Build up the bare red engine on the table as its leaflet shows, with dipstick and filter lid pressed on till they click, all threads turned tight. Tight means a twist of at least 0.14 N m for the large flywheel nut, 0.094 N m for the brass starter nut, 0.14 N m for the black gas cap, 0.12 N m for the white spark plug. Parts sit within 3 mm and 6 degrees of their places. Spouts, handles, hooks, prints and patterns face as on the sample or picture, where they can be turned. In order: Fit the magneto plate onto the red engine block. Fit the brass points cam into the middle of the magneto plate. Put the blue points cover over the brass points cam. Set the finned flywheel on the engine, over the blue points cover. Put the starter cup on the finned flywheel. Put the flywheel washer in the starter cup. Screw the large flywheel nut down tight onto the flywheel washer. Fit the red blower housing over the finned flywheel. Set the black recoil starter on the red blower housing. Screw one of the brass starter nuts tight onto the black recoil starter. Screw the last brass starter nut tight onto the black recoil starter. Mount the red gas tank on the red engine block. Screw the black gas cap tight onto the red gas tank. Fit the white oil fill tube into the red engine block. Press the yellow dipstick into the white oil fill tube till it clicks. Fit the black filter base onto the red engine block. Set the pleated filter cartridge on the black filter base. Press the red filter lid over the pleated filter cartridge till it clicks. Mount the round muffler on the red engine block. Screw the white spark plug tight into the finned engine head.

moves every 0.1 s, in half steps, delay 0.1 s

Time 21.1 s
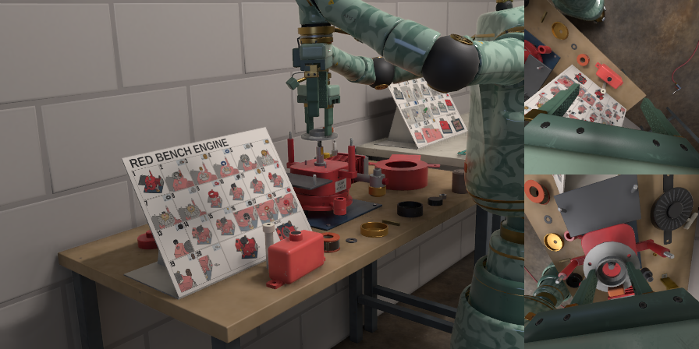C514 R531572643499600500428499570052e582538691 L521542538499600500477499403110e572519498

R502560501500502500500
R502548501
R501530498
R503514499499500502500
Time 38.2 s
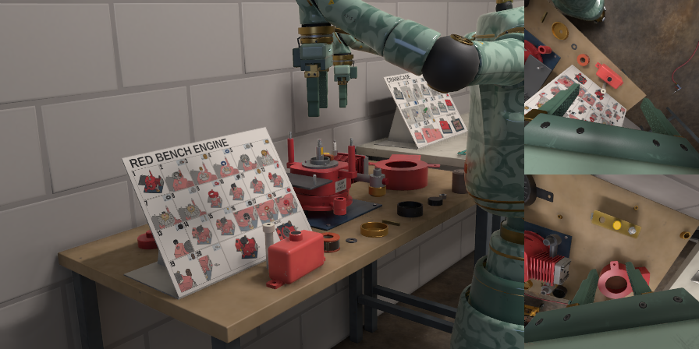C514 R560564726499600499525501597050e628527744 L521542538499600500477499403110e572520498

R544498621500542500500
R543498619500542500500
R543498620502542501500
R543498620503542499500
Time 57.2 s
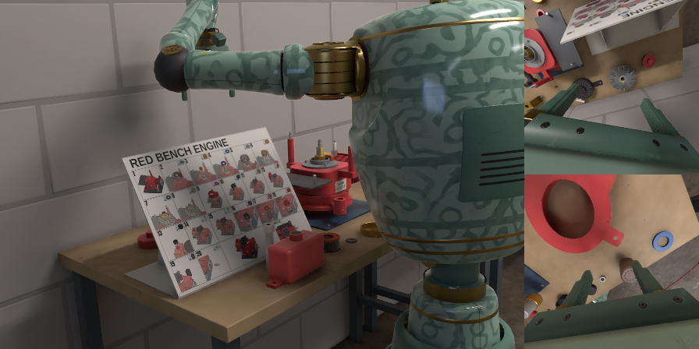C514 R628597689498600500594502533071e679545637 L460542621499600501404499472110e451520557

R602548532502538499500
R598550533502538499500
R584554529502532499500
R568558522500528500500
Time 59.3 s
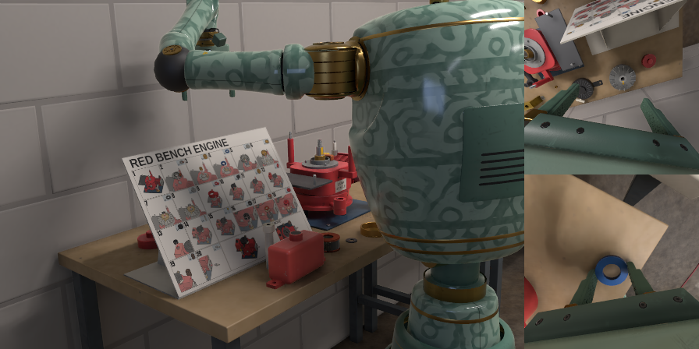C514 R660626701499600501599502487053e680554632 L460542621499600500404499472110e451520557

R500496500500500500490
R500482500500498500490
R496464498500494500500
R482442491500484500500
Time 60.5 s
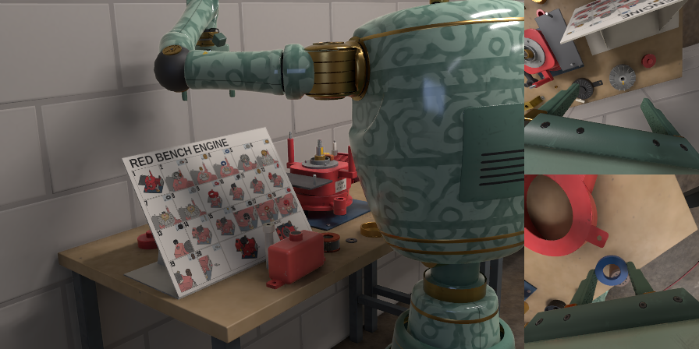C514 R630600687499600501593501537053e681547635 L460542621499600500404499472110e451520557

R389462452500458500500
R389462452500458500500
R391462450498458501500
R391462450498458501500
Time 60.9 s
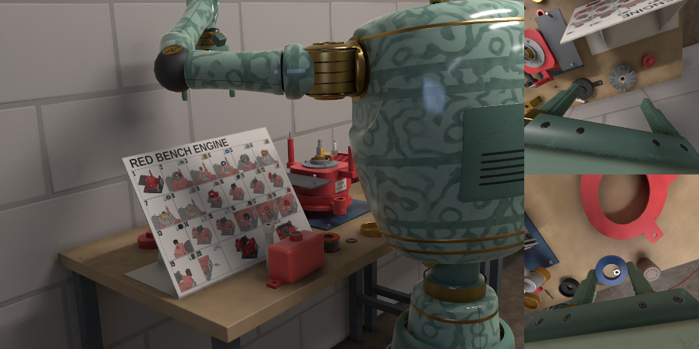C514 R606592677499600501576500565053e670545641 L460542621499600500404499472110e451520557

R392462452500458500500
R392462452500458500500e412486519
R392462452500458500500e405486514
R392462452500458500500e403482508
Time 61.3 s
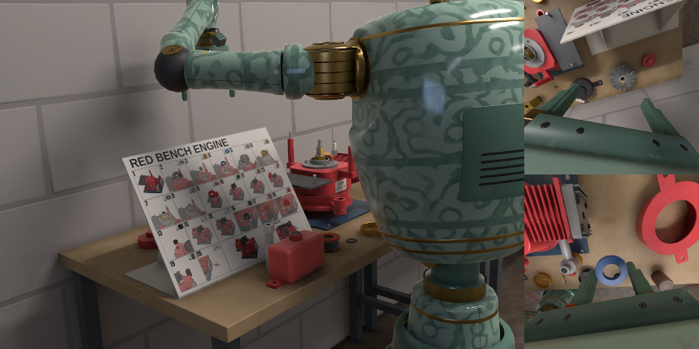C514 R583584666499600500552500586053e652541646 L460542621499600500404499472110e451519557

R392462452498458501500e399480501
R392460452500458503500e397478492
R392462452501458502500e395478483
R392466452501458502500e393480475
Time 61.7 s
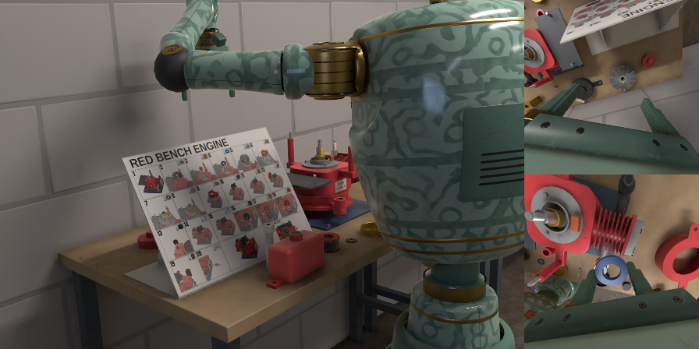C514 R559575656499600499522501598053e629537647 L460542621499600500404499472110e451519557

R395470455501460502500e397484467
R410482461501466502500e410492463
R430494470501474502500e431500464
R458508481500482503500
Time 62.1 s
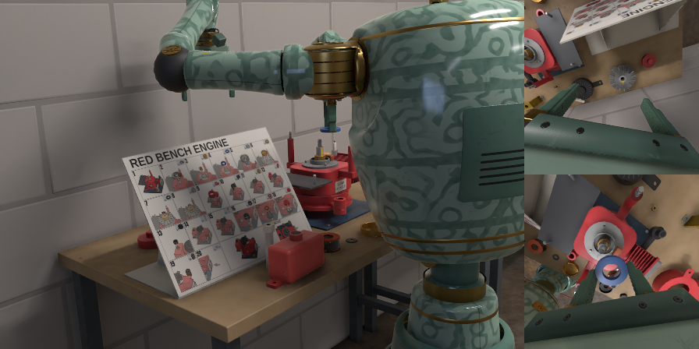C514 R537570646500600499492500600053e607533640 L460542621499600500404499472110e451520557

R482520491500488503500
R497518500500494500500
R500506500500498500500
hold
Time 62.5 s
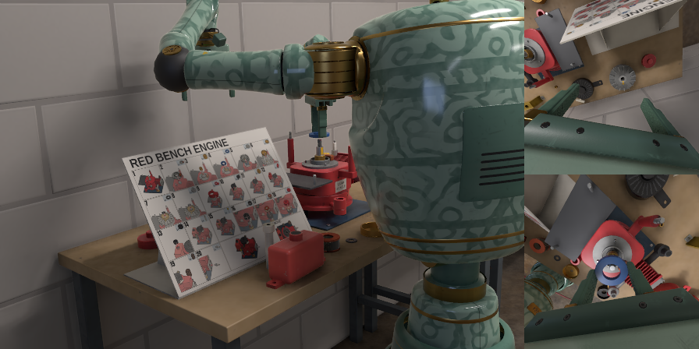C514 R531573643499600499482501598053e601535636 L460542621499600500404499472110e451520557

hold
R503514500
R504530502
R503542500
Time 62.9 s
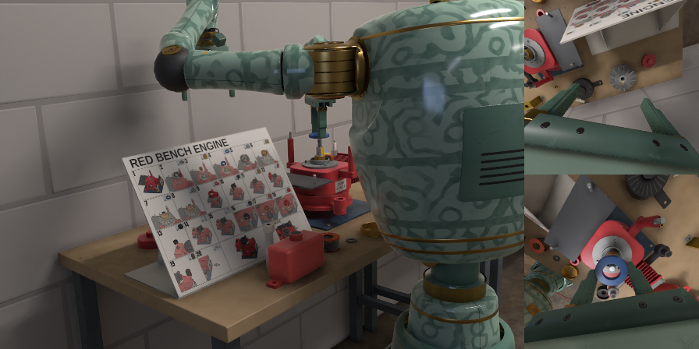C514 R531574643499600499482501598053e601536636 L460542621499600500404499472110e451519557

R500544500
R500536500503500500500
R502524499
R502510499
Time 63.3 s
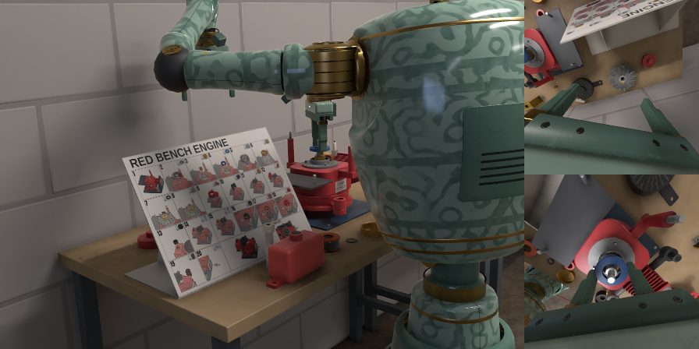C514 R531583644499600500482500598053e602542635 L460542621499600500404499472110e451519557

hold
hold
R500500500
R500500500497500500500
R502504499
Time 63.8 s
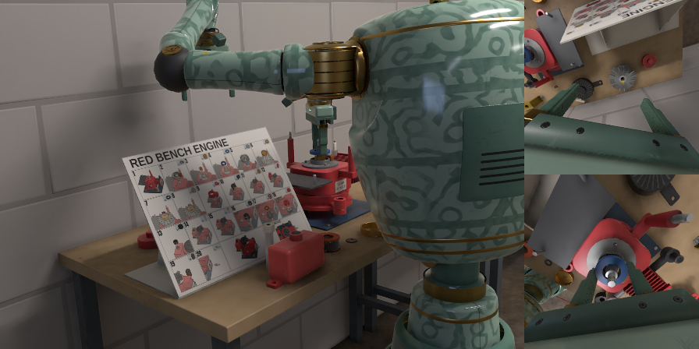C514 R531584644499600500482500598053e602543635 L460542621499600500404499472110e451519557

R502506499
R502510499
R500510500
R500510500
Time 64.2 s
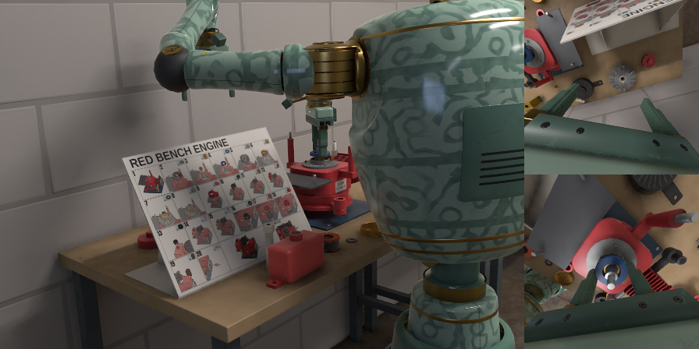C514 R531586644499600499482501598053e602544634 L460542621499600500404499472110e451519557

R502510499
R502510499
R502510499
R502510499
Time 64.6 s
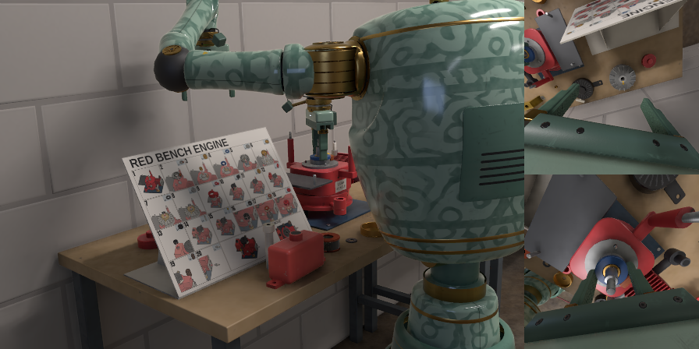C514 R531588644499600499482501598053e602545634 L460542621499600500404499472110e451519557

R500500500
hold
R500500500500500500500
hold
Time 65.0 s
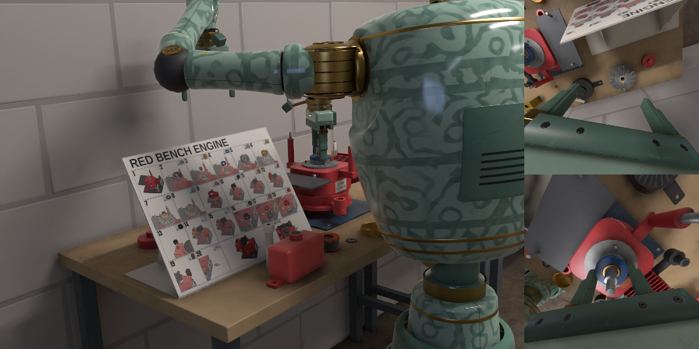C514 R531588644499600499482501598053e602545634 L460542621499600500404499472110e451520557

hold
hold
hold
Le499488493
Le498478488
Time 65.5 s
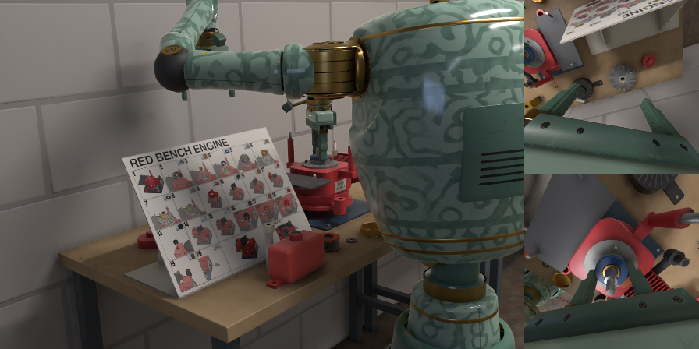C514 R531588644499600500482500598053e602545634 L460542621499600500404499472110e451519557

Le498472486
Le499470490
Le500470487
Re499502498 Le501470489
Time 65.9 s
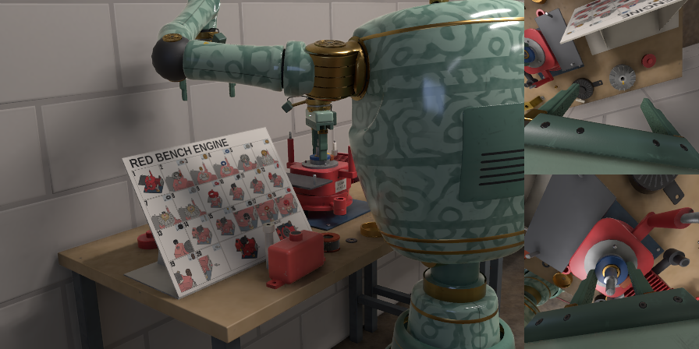C514 R531588644499600500482500598053e602545634 L460542621499600500404499472110e451514555

Le504468489
Le504470489
L500498500
hold
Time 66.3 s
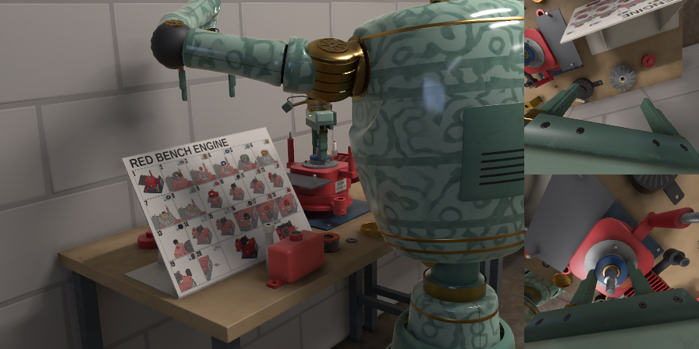C514 R531588644499600500482500598053e602546634 L460542621499600500404499472110e451507552

R502500499
hold
hold
R502500499500500500511 L496520501500490500492
R500496500 L487544503500476500477
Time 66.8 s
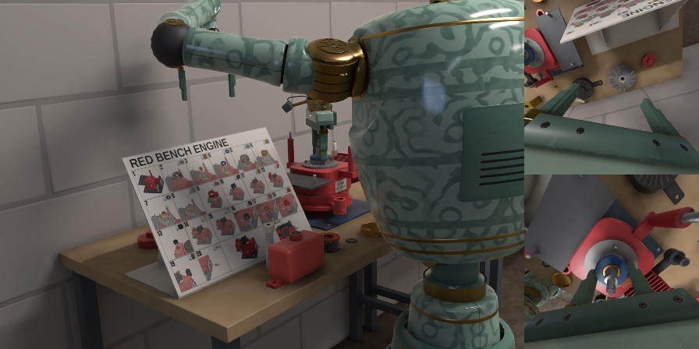C514 R531588644499600500482500598053e602546634 L460542622499600500404500471110e451507552

R499474498 L475572508501464502500
R499448498 L469592510501454502483
R503422500 L468604511500448500500
R511406501 L466608513500446500484
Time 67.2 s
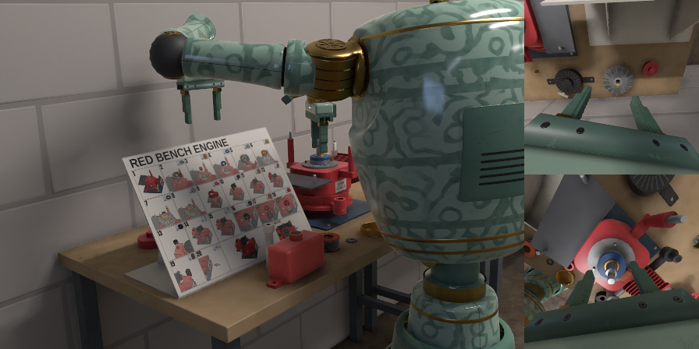C514 R531581644499600500482500598064e602542635 L454560623499600500417499445070e450512552

R529416507 L465608514501446502500
R553438513 L463608512503446500500
R583458522 L465610514503444500500
R604470528 L466608513501446502500
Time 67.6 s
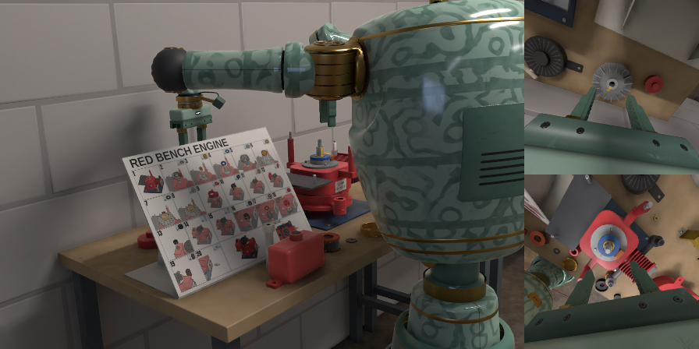C514 R539564646499600500482500598064e608530640 L446583626500600500446500416054e450520554

R615476532e608490535 L471602512501448502500
R619478531e610492526 L474594509501452502500
R619478531e611488517 L481572505501464502500
R618478529 L493548504501476502500
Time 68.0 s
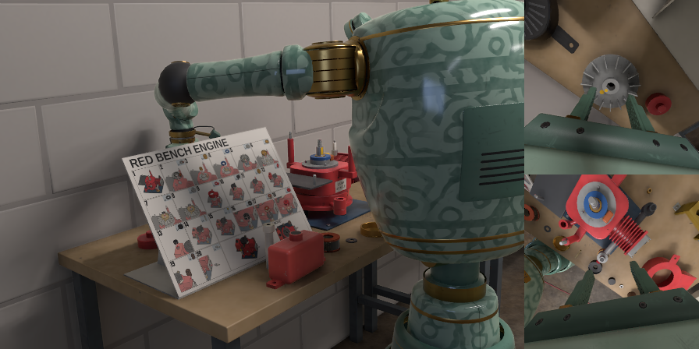C514 R564559652498600500482499598064e630527648 L440605629500600499480499402054e452528560

R621480529e615472500 L498524501503488500500
R619478531e614472490
R619478531e605476483
R619478531e603474474
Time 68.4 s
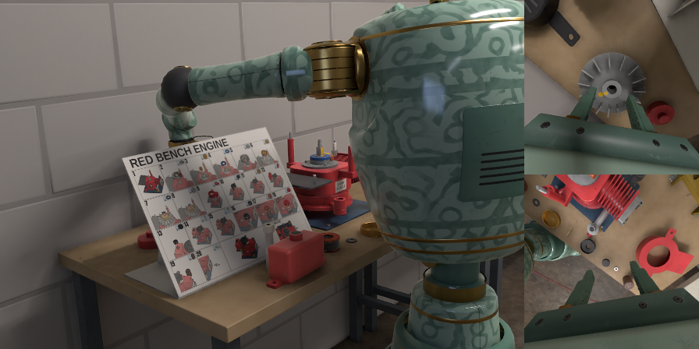C514 R589554659498600500482499598064e655523648 L440610629500600500487500401054e453530562

R618480529e598480468
R617478530500500497500e593482462
R618478532e586480457
R619476531
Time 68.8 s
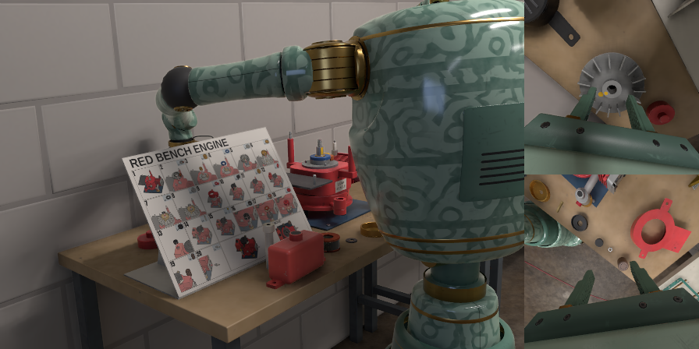C514 R614549666499600501481499598064e676518641 L440610629500600500487500401054e453530562

R619478531e568482454
R617480530
R612478529
R601482525e542490463
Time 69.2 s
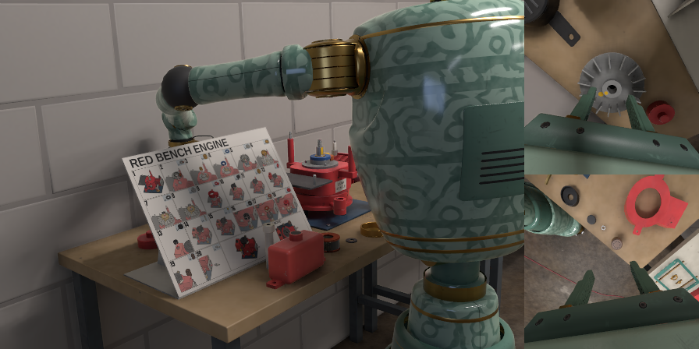C514 R639545672499600501481499598064e692515631 L440609629499600501487500401054e453530562

R579484520
R553488513
R526494507
hold
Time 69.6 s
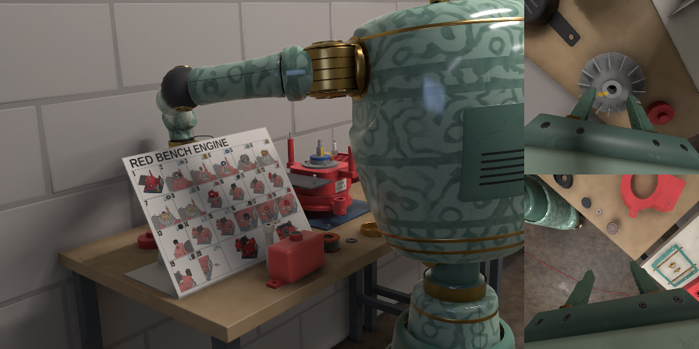C514 R654542676499600501481499598064e698514625 L440609629499600500487500401054e453530562

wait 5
R499500498
hold
hold
hold
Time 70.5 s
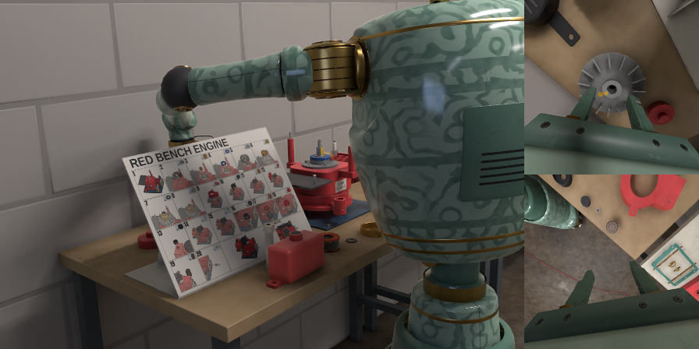C514 R654542676499600501481499598064e699514625 L440610629499600500487500401054e453530562

L499514498
L499530498
L499538498498500501500
L500536500e507510515
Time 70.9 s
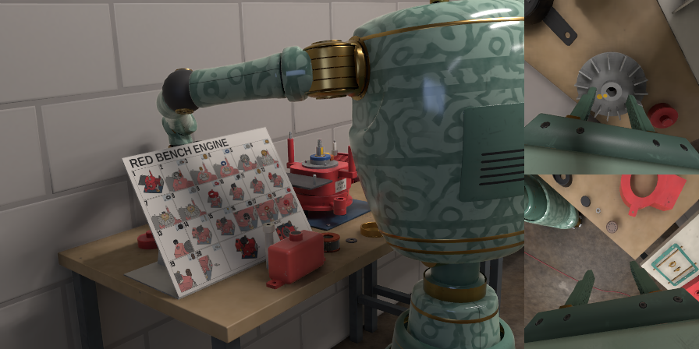C514 R654542676499600501481499598064e699514625 L439614629499600500487500401054e453532563

L502526499
L502516499
hold
L500502500500500500460
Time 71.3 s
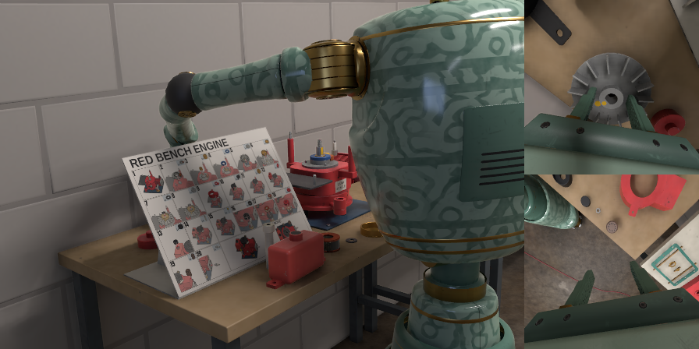C514 R654542676499600501481499598064e699514625 L439619629499600500487499401054e454534565

L500500500500500500460
L500500500500500500461
hold
L500498500
L500486500500502500500
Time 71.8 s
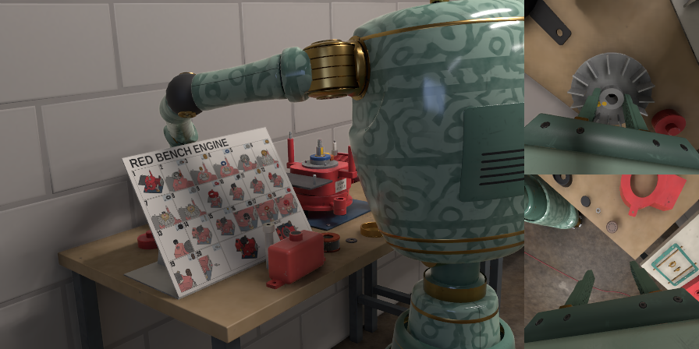C514 R654542676499600501481499598064e699514625 L439619629499600500487500401039e454534565

L503468500500508500500
L514438501502528499500
L528412503502548499500
L542404507501560502500
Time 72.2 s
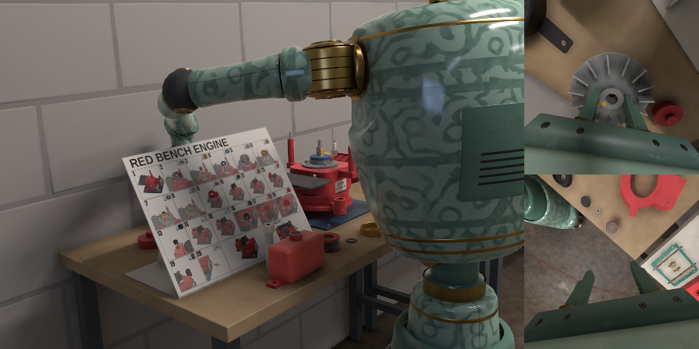C514 R654542677499600501481499598064e699514625 L441611629499600500472500404039e453531563

L555408509500566500500
L561408511500568500500
L561408511500568500500
L560408510500570500500
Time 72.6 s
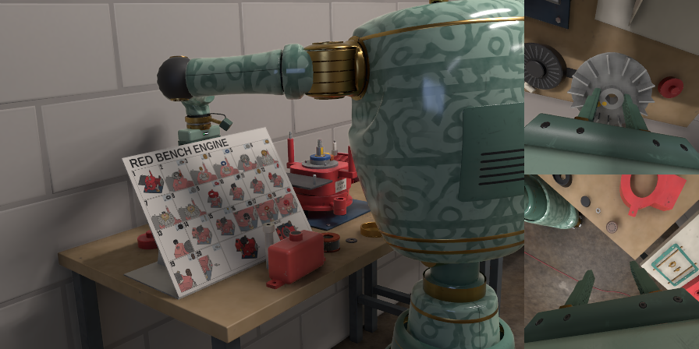C514 R654542677499600501481499598064e699514625 L453592631499600500430499428039e452525560

L563408510500570500500e503468510
L563408510500568500500e506464513
L563406510500568500500e507466515
L563408510502568499500e511464522
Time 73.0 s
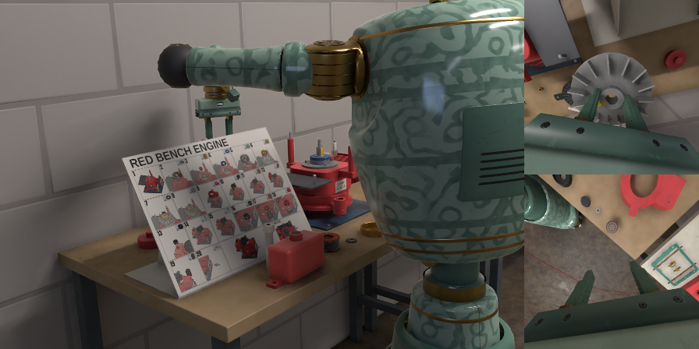C514 R654542677499600501481499598064e699514625 L466574633499600500404499473039e452518562

L563410510502568499500
L566410510500570500500
L570418509500568500500
L581442513501566502500
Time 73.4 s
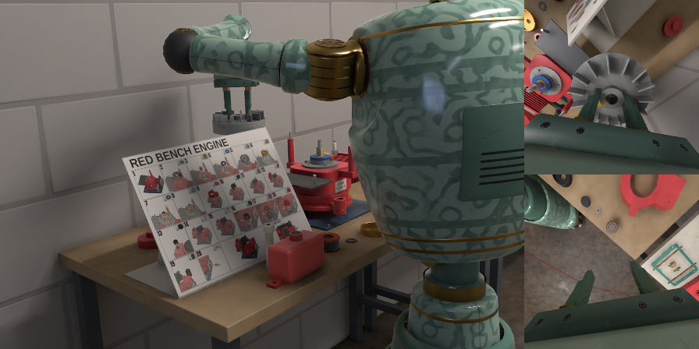C514 R654542676499600501481499598064e699514625 L479556635499600501403499524039e455511567

L592468514501566502500
L601490515500566500500
L602506516499568498500
L601520515500568500500
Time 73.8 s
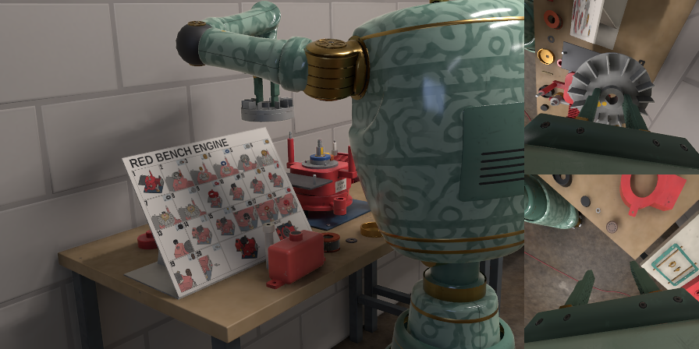C514 R654542676499600501481499598064e699514625 L499551639499600501427498568039e460508577

L600528513502568499500
L598532512502568499500
L594532513500566500500
L577536511500558500500
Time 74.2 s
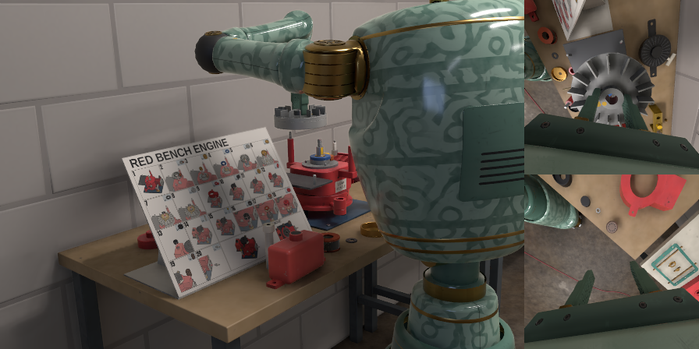C514 R654542676500600501481499598064e699514625 L521558642499600502470498596039e469513589

L558540507500546500500
L531538503500530500500
L510532499500514500500
L500518500
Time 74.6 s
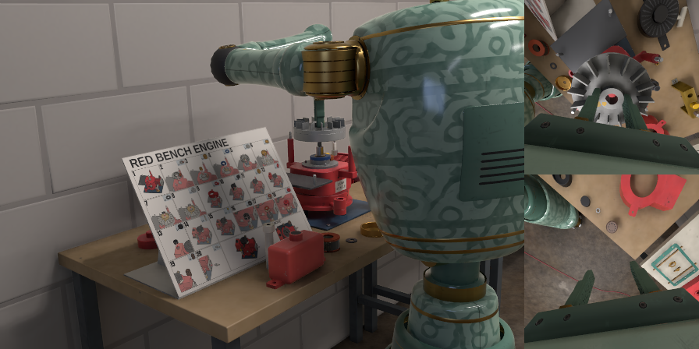C514 R654542677499600501481499598064e699514625 L531567644499600501500499600039e476521597

L499504498
L500494497502500499500
L500494497
L500494500500500500500
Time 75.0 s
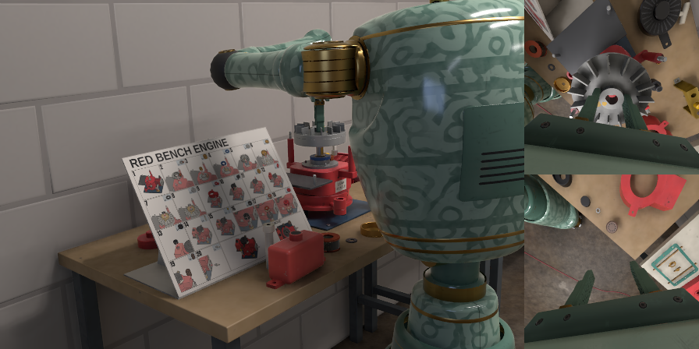C514 R654542677499600501481499598064e699514625 L531569644500600502501498600039e476524597

L500494500
hold
L500496497
L499498496498502501500
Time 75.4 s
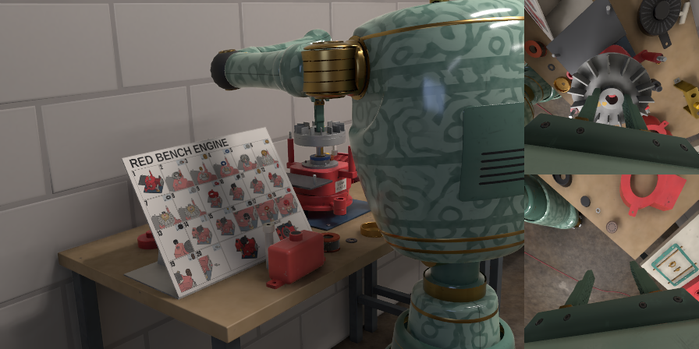C514 R654542677499600501481499598064e699514625 L531569644500600502501498600039e476524597

L500502497
L502504499
L500506497
L500506497
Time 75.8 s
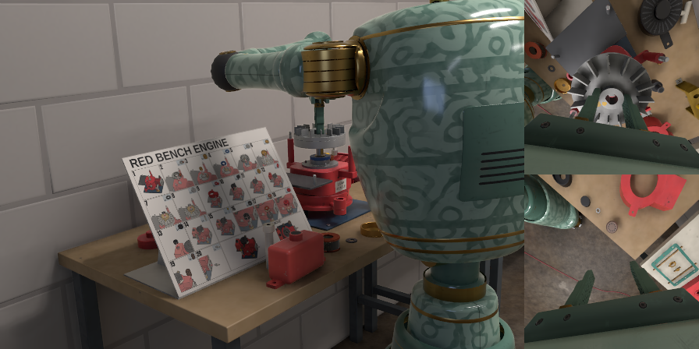C514 R654542677499600501481499598064e699514625 L531571644499600501502499600039e476525597

L499506498
L502506499
L502506499
L500506497
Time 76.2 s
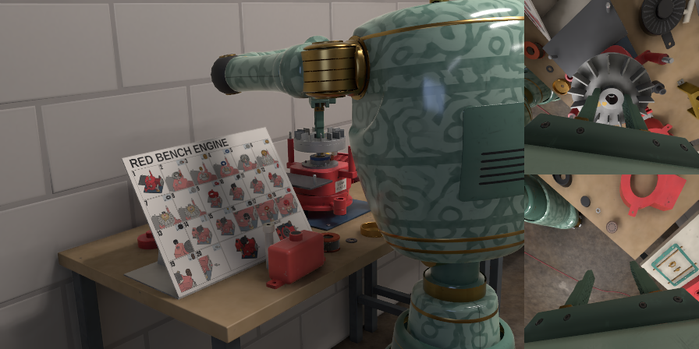C514 R654542677499600501481499598064e699514625 L531574644499600501502499600039e476526597

L499504498
L500504497
L502506499
L502506499
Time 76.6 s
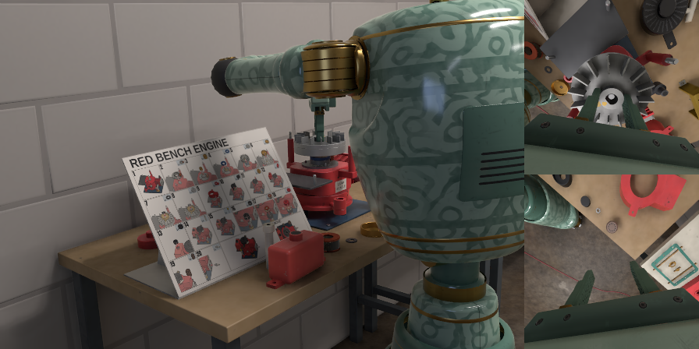C514 R654542677499600501481499598064e699514625 L531576644499600501502499600039e476528597

L499506498
L500506497
L500506497
L502506499
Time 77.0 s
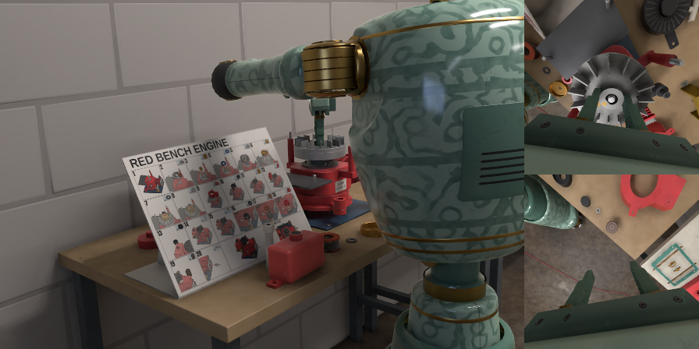C514 R654542676499600501481499598064e699514625 L531579644499600501502499600039e476530597

L500504500
L500504497e503516500
L500506497e502516499
L502506499e500508500
